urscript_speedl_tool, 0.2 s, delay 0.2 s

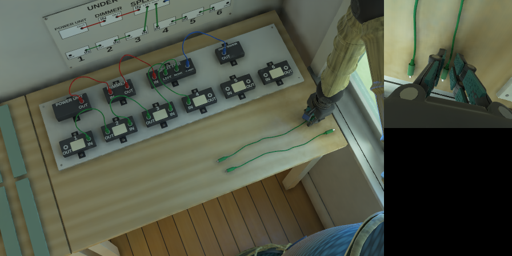R 442 1548 625, 0 100 0, -42 0 91, 20. Camera 1571, 0 94 35, 100 0 0

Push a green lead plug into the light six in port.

speedl(in_tool([-0.001, 0.001, 0.002, 0.00, 0.00, 0.00]), a=5)
rq_move(255)
